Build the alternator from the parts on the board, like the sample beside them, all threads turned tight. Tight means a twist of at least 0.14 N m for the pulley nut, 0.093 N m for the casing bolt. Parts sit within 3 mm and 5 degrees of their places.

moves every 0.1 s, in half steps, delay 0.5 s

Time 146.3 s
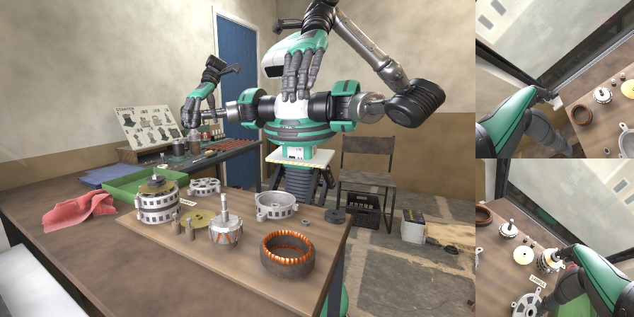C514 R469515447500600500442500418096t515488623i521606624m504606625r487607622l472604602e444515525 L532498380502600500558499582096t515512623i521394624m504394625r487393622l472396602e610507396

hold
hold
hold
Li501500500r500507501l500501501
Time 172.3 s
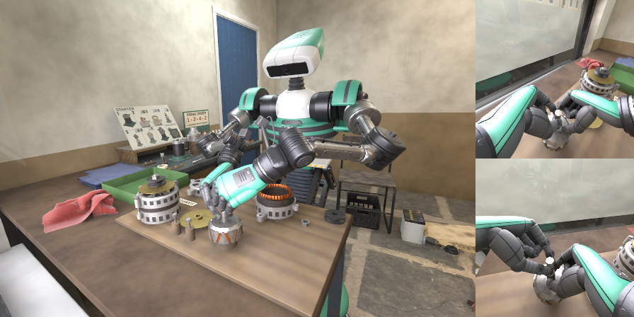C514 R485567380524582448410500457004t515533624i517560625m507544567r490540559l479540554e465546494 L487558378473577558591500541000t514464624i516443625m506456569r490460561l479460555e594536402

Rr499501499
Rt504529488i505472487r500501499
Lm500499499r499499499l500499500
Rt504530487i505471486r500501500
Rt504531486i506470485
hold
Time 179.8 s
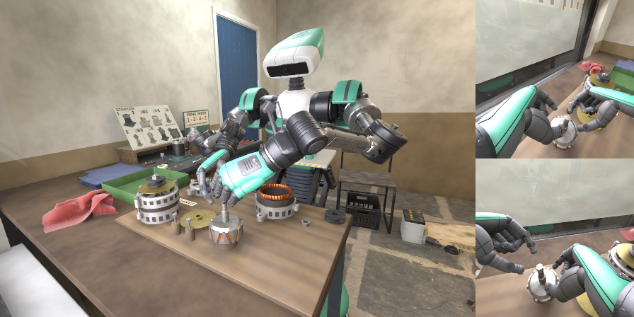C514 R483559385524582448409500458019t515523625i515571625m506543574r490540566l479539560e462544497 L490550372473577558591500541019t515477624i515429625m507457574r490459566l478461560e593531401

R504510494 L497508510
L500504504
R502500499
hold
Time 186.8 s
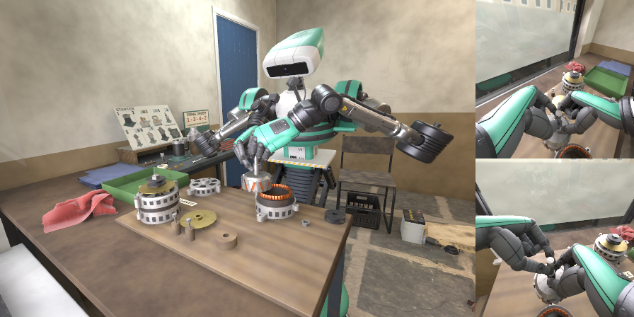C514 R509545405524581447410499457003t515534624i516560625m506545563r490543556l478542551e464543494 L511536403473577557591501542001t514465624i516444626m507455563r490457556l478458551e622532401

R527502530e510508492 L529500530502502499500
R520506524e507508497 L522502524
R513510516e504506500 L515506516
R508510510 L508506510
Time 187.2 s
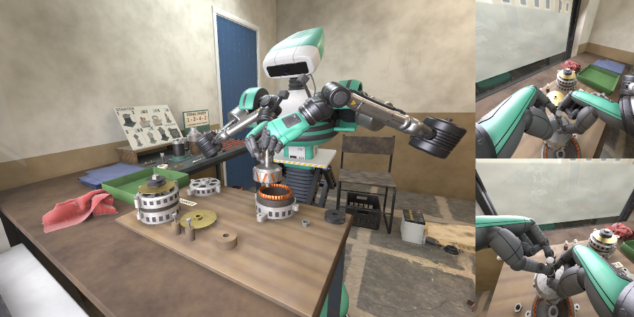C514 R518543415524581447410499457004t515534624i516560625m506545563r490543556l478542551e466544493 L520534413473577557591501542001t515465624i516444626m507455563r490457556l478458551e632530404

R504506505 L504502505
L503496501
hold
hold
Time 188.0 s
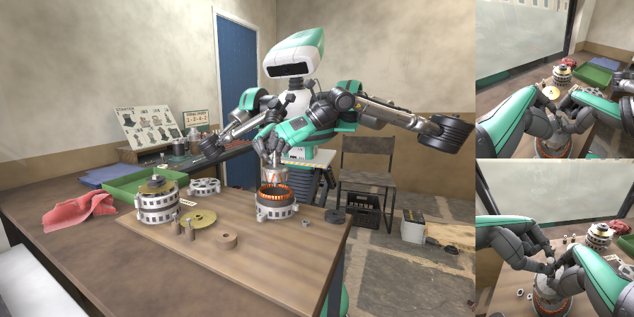C514 R524546421524581447410499457004t515534624i516560625m506545563r490543556l478542551e468546492 L526537419474577558591500541001t515465624i516444626m507455563r490457556l478458551e641528407

hold
R500496504 L501492504
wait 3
R501502504 L503498501
R501510504 L503506501
R501516504 L503512503
R501516502 L503514503
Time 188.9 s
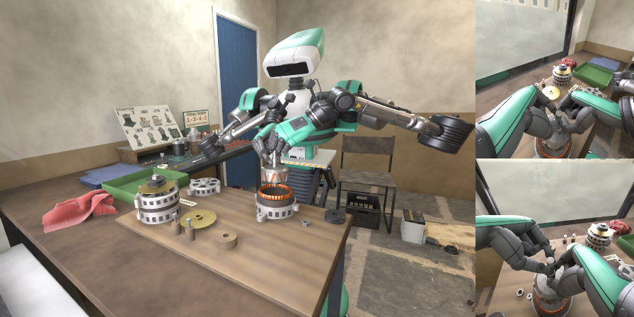C514 R524546421524581447410499457004t516534624i516560625m506545563r490543556l478542551e468546492 L526537419474577558591500541001t515465624i516444626m507455563r490457556l478458551e641528407

R501520502 L503516501
R501522504 L503518501
R501522504 L503520501
R501522504 L503520501
R501522502 L503520501
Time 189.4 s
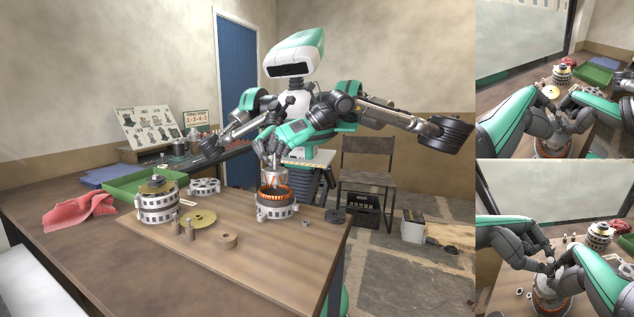C514 R524548421524581447410499457004t516534624i516560625m506545563r490543556l478542551e468547493 L526539420474577558591500541001t515465624i516444626m507455563r490457556l478458551e642529407

R501522502e495502510 L503520501t509464481i508535479
R501522502e495502509 L501518502
R501520504e497504510 L501518502
R501520504e499508509 L503518501
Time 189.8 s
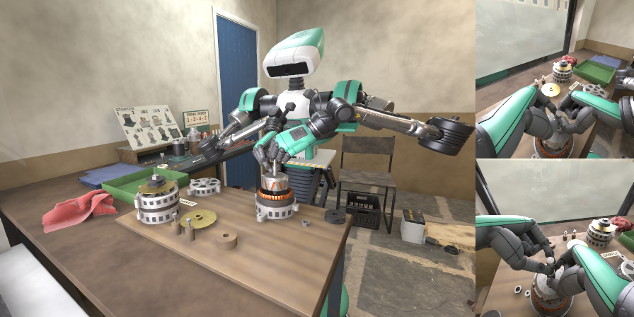C514 R524553421524581447410499457004t516534624i516560625m506545563r490543556l478542551e467549495 L526544420474577558591500541001t515465624i516444626m507455563r490457556l478458551e643530408

R501518504e499506509 L503514501
R501516502e498504507 L503512501
R501512502 L501510502
R501510502 L501508502
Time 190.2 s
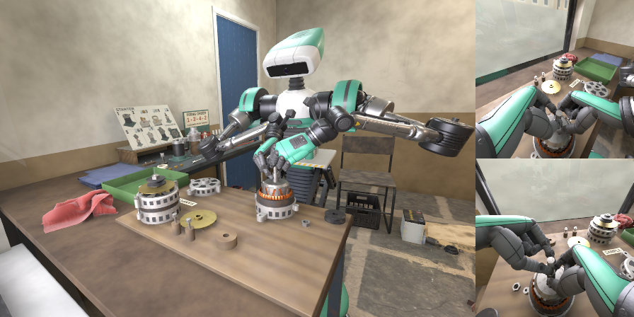C514 R524559421524581447410499457004t516534624i516560625m506545563r490543556l478542551e467550498 L526549420474577558591500541001t515465624i516444626m507455563r490457556l478458551e644531409

R501508502 L501506502
R501506502 L503502501
R501504504 L503500501
hold
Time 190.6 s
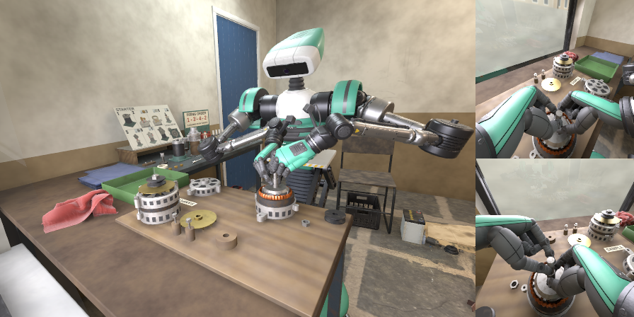C514 R524564421524581447410499457004t516534624i516560625m506545563r490543556l478542551e466552499 L526554420474577558591500541001t515465624i516444626m507455563r490457556l478458551e644532410

R501500502502500499500 L501498502
hold
L501498502500500500500
hold
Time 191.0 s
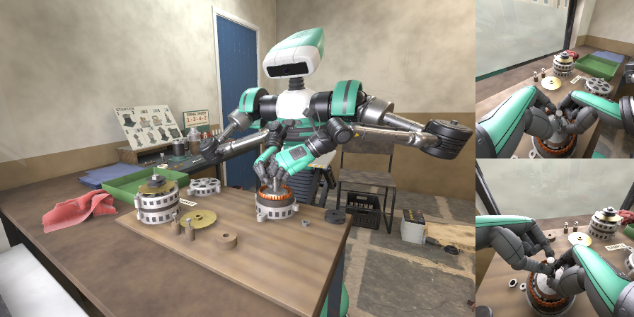C514 R524566421524581447410499457004t515534624i516560625m506545563r490543556l478542551e466553501 L526557420474577558591500541001t515465624i516444626m507455563r490457556l478458551e645533411

R501496502 L502494499
hold
hold
hold
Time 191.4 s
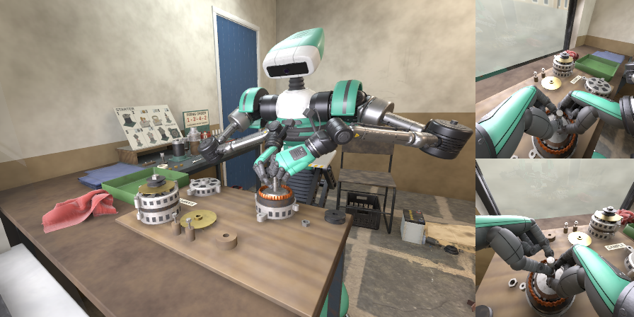C514 R524566421524582447410499457004t516534624i516560625m506545563r490543556l478542551e466553501 L526557420474577558591500541001t516465624i516444625m507455563r490457556l478458551e645533411

hold
hold
hold
hold
hold
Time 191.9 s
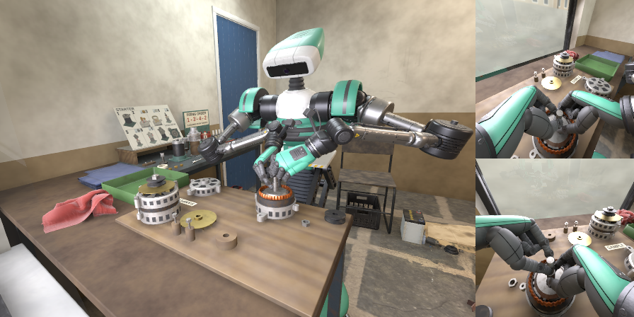C514 R524566421524582448410499457004t516534624i516560625m506545563r490543556l478542551e466553501 L526557419474577558591500541001t516465624i516444625m507455563r490457556l478458551e645533411

R501498502t504528488i505472487 L501498502t506472488i506527487
Rt501510497i501490497 Lt502490497i502510497
Rt500499500i500501500 Lt500501500i500499500
Rt500499500i500501500 Lt500501500i500499500
Rt500499500i500501500 Lt501501499i500499499
Rt500498500i500501500 Lt501501499i500498499
Rt500494500i500505500m500500502r500499501l500499501 Lt501504500i499494500m500500502r500501501l500501501
Rt500491500i500509500m500500504r500500503 Lt500511501i499488500m500499504r500501502l500500503
Rt500494500i500506500m500499504r500499504l501498505 Lt499508501m500501506r500502506l500501503
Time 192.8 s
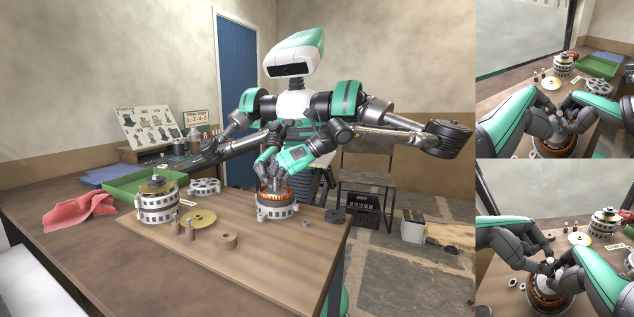C514 R524566421524582447410499457006t516532624i515562626m506545563r490543556l478542551e466553501 L526557420473577558591500541003t515467624i516443626m507455563r490457556l478458551e645533411

Rm500499508r500497504l501499504 Lt499504500m500501503r500501504l501502506
Rm500499507r500498505 Lm500502505r500503504l501501503
Rm500500505r500500504l501499503 Lm499501505r500502503l500500503
Rm500500502r500501503 Lm499500505r500501503l500500502
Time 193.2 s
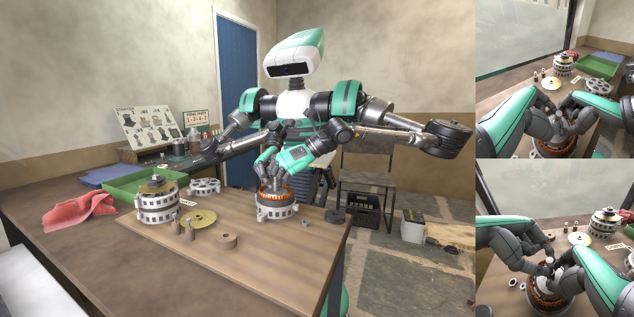C514 R524566421524582447410499457010t516529624i516565626m506545563r490543556l478542551e466553501 L526556420473577558591500541007t516470624i516439625m507455563r490457556l478458551e645533411

Rr500500502l500499502
Rr500500502l500500502 Li500501500r500499502
Ll501500501
Rr500500501
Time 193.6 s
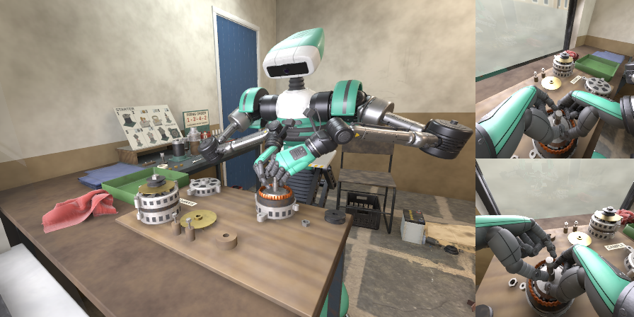C514 R524566421524582447410499457019t515523624i516571626m506543572r490540562l479540555e466553501 L526557420474577558591500541019t515477624i515429625m507456569r490460561l478460557e645533411

Lr500500501l501501501
hold
R500500500 L500500500
L499500498
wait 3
R497494503 L503494497
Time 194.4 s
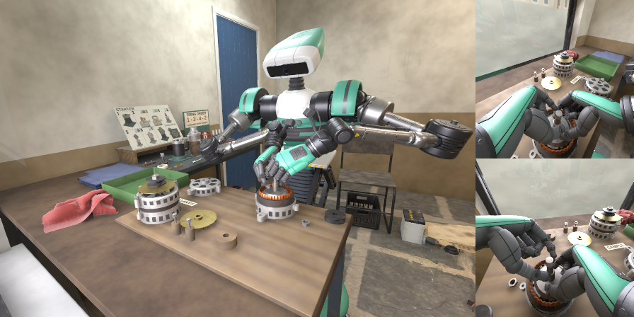C514 R524566421524582447410499457019t515523624i516571626m506543574r490541566l479539559e466553501 L526557420474577558591500541019t515477624i515429625m506456574r490460566l479461560e645533411

R495486509 L506486489
R491474516 L510476481498498501500
R488468524503496501500 L514470475496496500500
R477466530509488505500 L524468473490490495500
R467470532517482511500 L536470471484482491500
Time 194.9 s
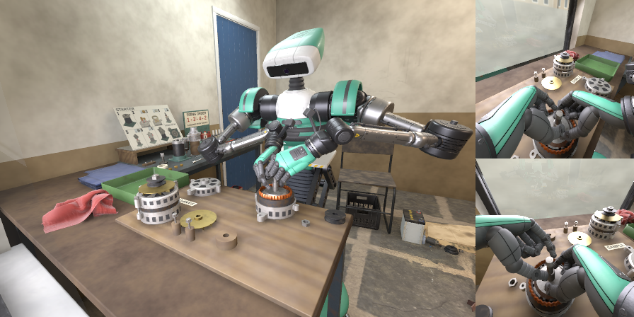C514 R524566421524582447410499457019t515523624i516571626m506543574r490541566l479539559e466553501 L526557419474577558591500541019t515477624i515429625m506456574r490460566l479461560e644533411

R462480528520476514500 L540478476480476486500
R464488523523474515500 L538488481477474485500
R472496515520476514500e471468518 L529496486480476486500
R480498510516480513500 L522498491484480487500
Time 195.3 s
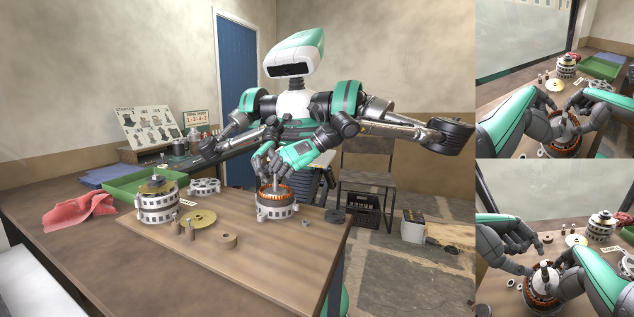C514 R522561425525582449411499455019t515523624i516571626m506543574r490541566l479539559e465552502 L528552415472578556590501543019t515477624i515429625m506456574r490460566l479461560e646531411

R487500505510488509500 L513498495491488493500
hold
hold
hold
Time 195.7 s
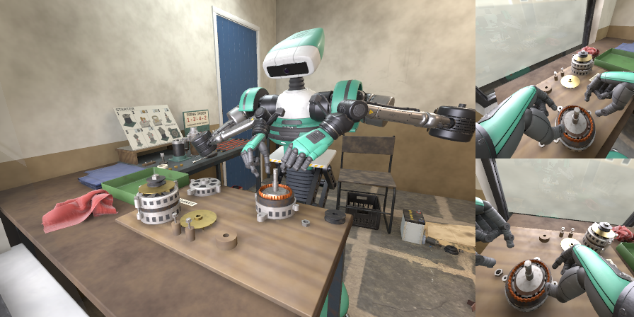C514 R514557431524591466419499441019t515523624i516571626m506543574r490541566l479539559e458546507 L536549410472588539582501558019t515477624i515429625m506456574r490460566l479461560e653522413

hold
hold
Rt500496501i500505501m500500505
Rt499486502i501516502m499504521
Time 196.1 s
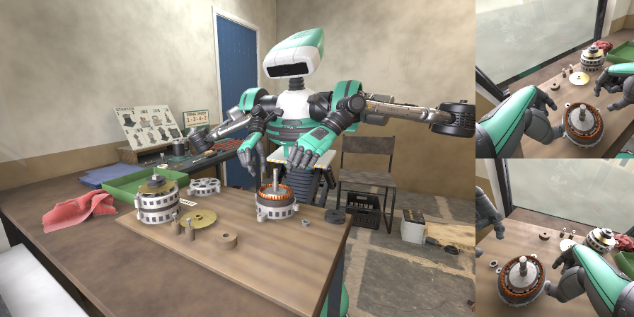C514 R512558432522594473424499435019t515523624i516571626m506543574r490541566l479539559e455542509 L538548408473591532577501563019t515477624i515429625m506456574r490460566l479461560e655520414

Rt500474500i504526500m498525542
Rt500471498i506527497m499555543
Rt500479497i506518497m501552526
Ri504509498m502537507
hold
Ri501500500
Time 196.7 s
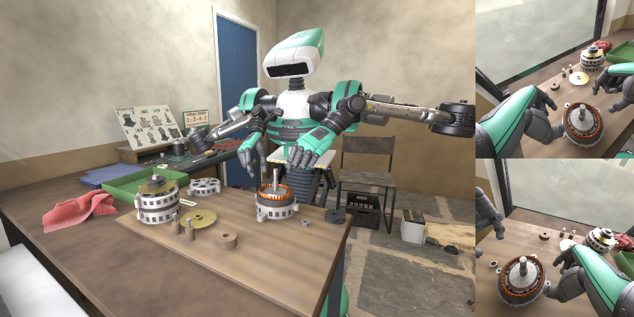C514 R512558432522594473424499435035t515514626i516583628m506545590r490541566l479539559e455542509 L538548408473591532577501563019t515477624i515429625m506456574r490460566l479461560e654520414

R498500501500498500500t500502501i501497501m500497500 L502500499499500498500
R490500502503490501500t500508501i500492501m500490500 L512498493497498497500
R480502504503480503500t500512501i500487501m500489500 L526494485493498494500
R468502506504470505500t500513501i500488500m500489500 L543490477493498492500
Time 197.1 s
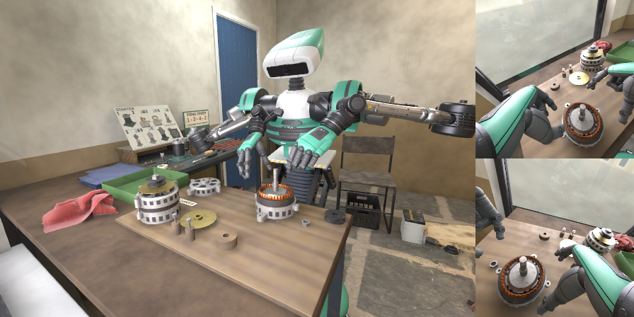C514 R512558432522594473424499435096t515489623i523606624m506603626r490541566l479539559e455542509 L538548408473591532577501563019t515477624i515429625m506456574r490460566l479461560e654520414

R458504508505466507500i500489500m500488500 L552486469490498491500
R446504510505464507500i500490500m500489500 L566484459489498489500
R440506511505464507500t500503498i500495500m500495500 L578482452489498489500
R437506514505464507500t500507499i500496500m500497500 L585480448489498489500
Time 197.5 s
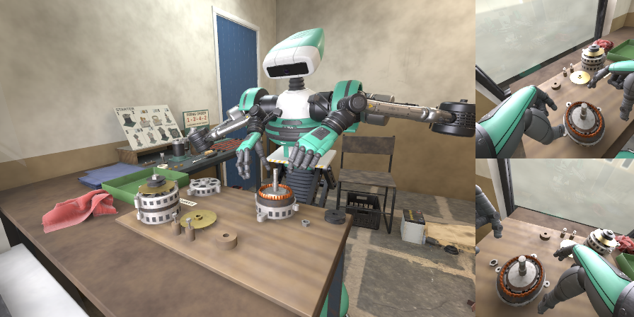C514 R511558432523594475427500432091t515492624i523599626m506598626r490541566l479539559e455542510 L540548407474592530577501564019t515477624i515429625m506456574r490460566l479461560e655520414

R436506518503462507500t500507500i500495500m500494499r500500499 L585482449489498489500
R438506522503462507500t500501500i500499500m500499500r500499500 L585482449489498489500
R439508526504464509500t500503500i500499500m500499500 L587480447490498491500
R443508529502464510500t500501500i500502500m500502500 L587482447489498489500e519472548
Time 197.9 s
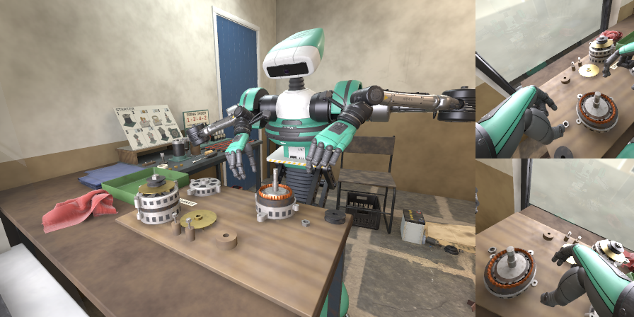C514 R501559434523596484445500416065t515504625i523584626m506584626r490541566l479539559e449538523 L552546400480595524576500565019t515477624i515429625m506456574r490460566l479461560e662511421

R446506532501464508500i500501500 L585482448489498489500
R450506537501464508500r500501500 L580484452489498489500
R454508542501462508500 L575484456489498489500
R454508546500462511500 L563486463489498489500
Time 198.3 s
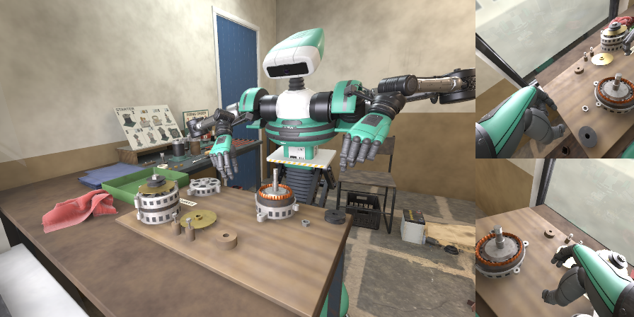C514 R488560439522597493469500405056t515510625i523581626m506581625r490540566l479539559e446531539 L569542389487598516575500566019t515477624i515429625m506456574r490460566l479461560e670497433

R457508549499462509500 L550488470489498489500
R459508555499464509500 L534492478490498491500
R464508555499464509500 L524494484493500492500
R466508556499462509500 L512498493496500495500
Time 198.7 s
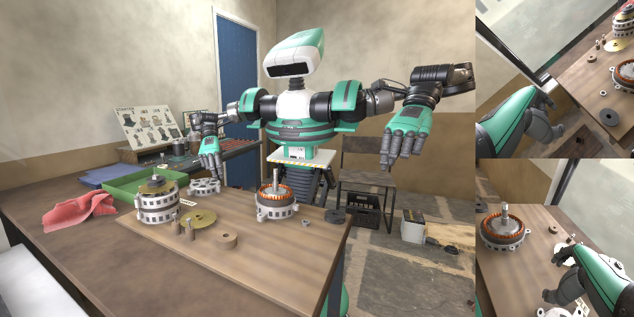C514 R477562446516599499495500400056t515511625i524582626m506582625r490540566l479539559e447524551 L587539378493599508574499567019t515477624i515429625m506456574r490460566l479461560e673492443

R471506552499462509500
R475504546497462510500 L500500500
R480504538497464508500
R487504527496468506500
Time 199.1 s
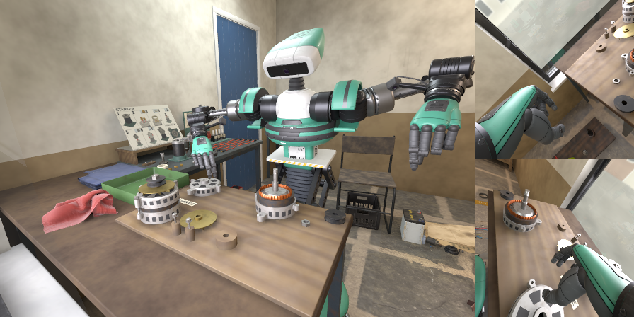C514 R468563457510599502521500402056t515511625i524582626m506582625r490540566l479539559e450517562 L596537372499600501573500568019t515477624i515429625m506456574r490460566l479461560e674490447

R490504519498472505500
hold
R499500503501494502500
hold
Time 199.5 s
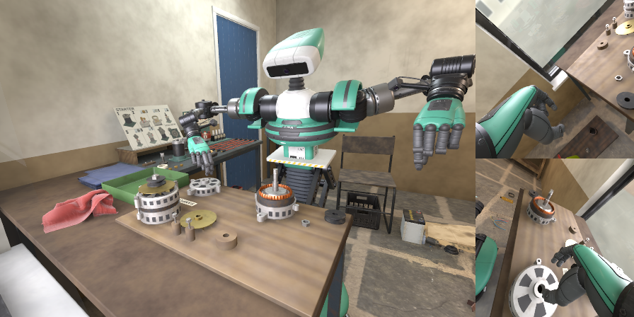C514 R462564467503600502546500411056t515511625i524582626m506582625r490540566l479539559e453510569 L598537371501600500573499568019t515477624i515429625m506456574r490460566l479461560e674490447

hold
hold
hold
hold
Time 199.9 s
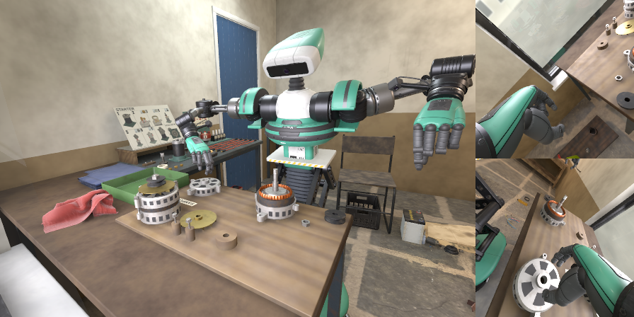C514 R460565470500600501559501419056t515511625i524582626m506582625r490540566l479539559e454509570 L597537371501600500573499568019t515477624i515429625m506456574r490460566l479461560e674490447

R498510501498500501500
R496522501
R497532503
R496536501
R498536501
R500530500
R500520500498502501500
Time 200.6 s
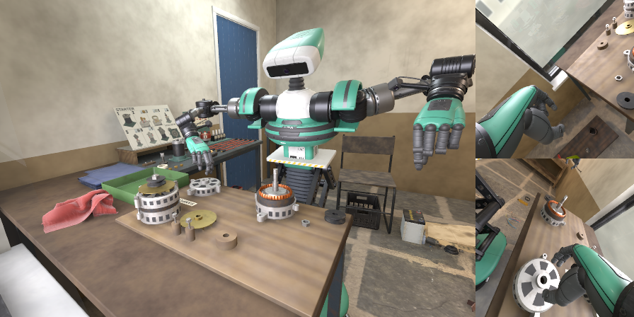C514 R460566470499600500560501420056t515511625i524582626m506582625r490540566l479539559e453509570 L597537371501600500573499568019t515477624i515429625m506456574r490460566l479461560e674490447

R500514500
hold
hold
hold
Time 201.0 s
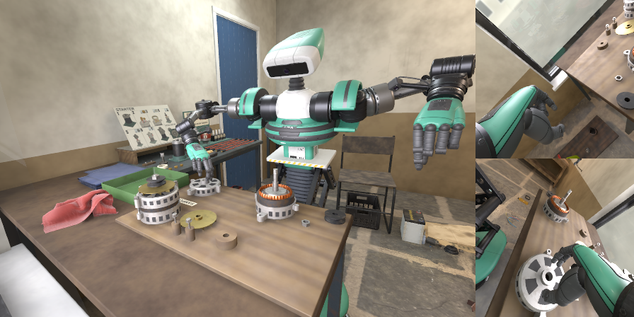C514 R460573471499600500560501420056t515511625i524582626m506582625r490540566l479539559e453510570 L597537371501600500573499568019t515477624i515429625m506456574r490460566l479461560e674490447

Rt500505500i500495500m500495500
hold
Rt500505500i500495500m500495500
Rt500504500i500495500m500495500
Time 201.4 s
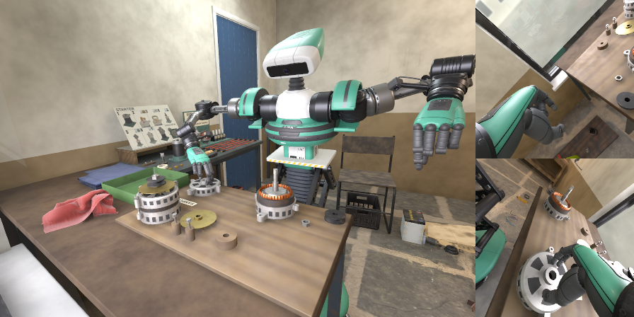C514 R460576470499600499559500419056t515511625i524582626m506582625r490540566l479539559e453511570 L597537371501600500573499568019t515477624i515429625m506456574r490460566l479461560e674490447

Rt500504500i500495500m500495500
Rt500504500i500495500m500495500
Rt500504500i500494500m500495500
Rt500505500i500494500m500495500
Rt500505500i500494500m500495500
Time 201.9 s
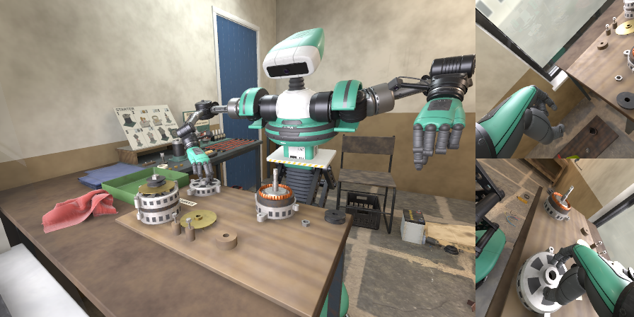C514 R460576470499600499559500419046t515516625i524577626m506577625r490540566l479539559e453511570 L597537371501600500573499568019t515477624i515429625m506456574r490460566l479461560e674490447

Rt500505500i500500499m501500500
Rt500504499i500496499m500498499
Rt501514497i499491498m500493498r500500498l500501498
Rt502522493i498486497m499488496r500500497l501500497
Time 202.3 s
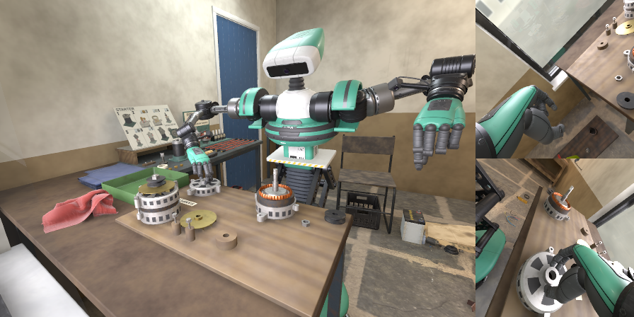C514 R460576470499600499559500419035t515520625i524571626m506571625r490540566l479539559e453511570 L597537371501600500573499568019t515477624i515429625m506456574r490460566l479461560e674490447

Rt502525492i498485496m499487495r500500497l501500497
Rt502526492i498485496m500487495r500500497l501500497
Rr500500497
Rr500500497l500500498
Rr500500497l500500498
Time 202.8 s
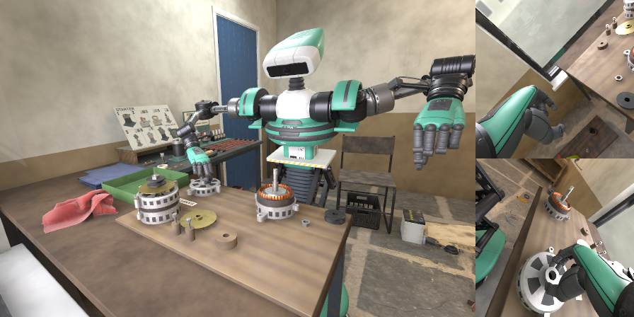C514 R460576470499600499559500419029t515524624i524568626m506568625r490540566l479539559e453511570 L597537371501600500573499568019t515477624i515429625m506456574r490460566l479461560e674490447

hold
R502492499r500501497l500501498
R505478496
R515464488
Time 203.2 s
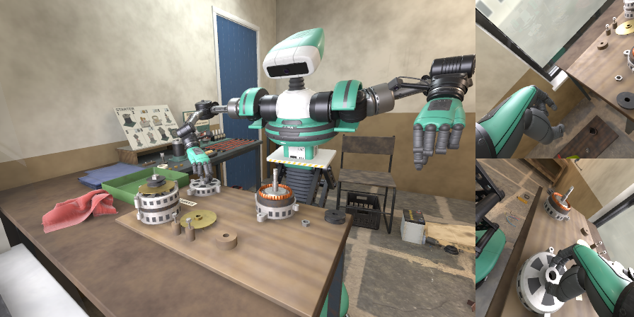C514 R460576470499600499559500419027t515525624i524567626m506567625r490540561l479539555e453511570 L597537371501600500573499568019t515477624i515429625m506456574r490460566l479461560e674490447

R530454478500502500500t503526491r499501499l500501499
R546448465
R560446455500502500500
R568446448500504500500r500502499
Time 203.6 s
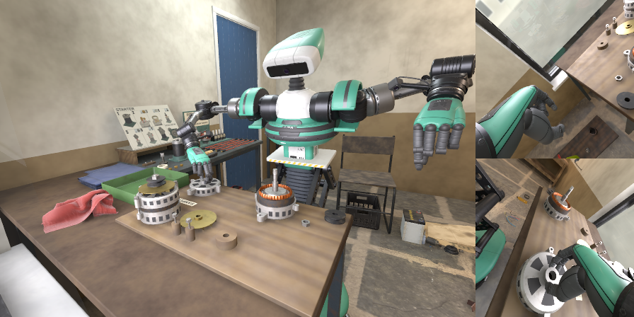C514 R460576470499600500559500419027t515525624i524566626m507567625r491540558l479540553e453511570 L597537371501600500573499568019t515477624i515429625m506456574r490460566l479461560e674490447

R572448444e476538434
R574448443e476534423
R574448443500502500500
R574450443500504500500
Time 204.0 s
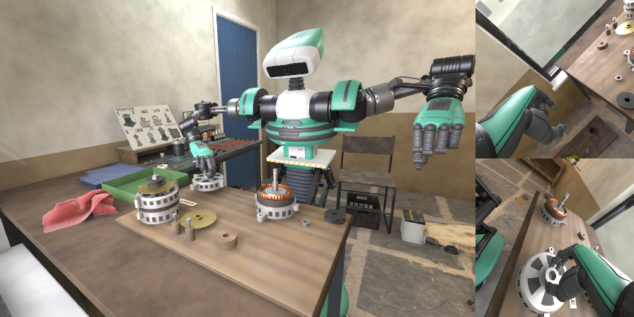C514 R465568466499600500558500419027t515525624i524567626m507567625r490542557l478541551e452512567 L597536371501600500573499568019t515477624i515429625m506456574r490460566l479461560e674490447

R574450443
R574450443497504499500
R572448444
R572448444e507492392
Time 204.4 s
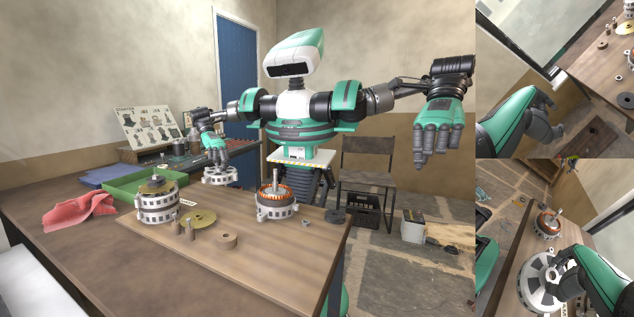C514 R480558455499600500556501417027t515525624i524567626m507567625r490543556l478541551e447520554 L597536371501600500573499568019t515477624i515429625m506456574r490460566l479461560e674490447

R572448444500502500500
R574452443500504500500
R576454442
R573470446498504501500
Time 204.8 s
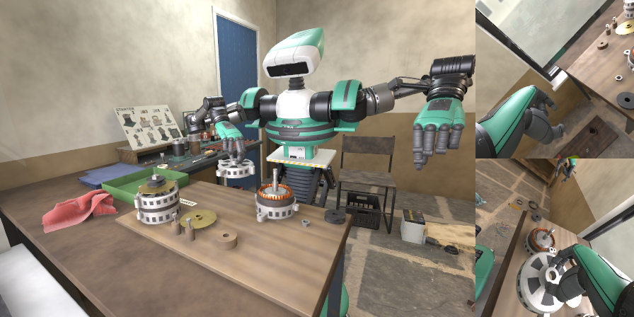C514 R495548443499600500554501416027t516525624i524567626m507567625r490543556l478541551e445526533 L597537371501600500573499568019t515477624i515429625m506456574r490460566l479461560e674490447

R565494451
R546522465499502498500
R523540482
R506544498
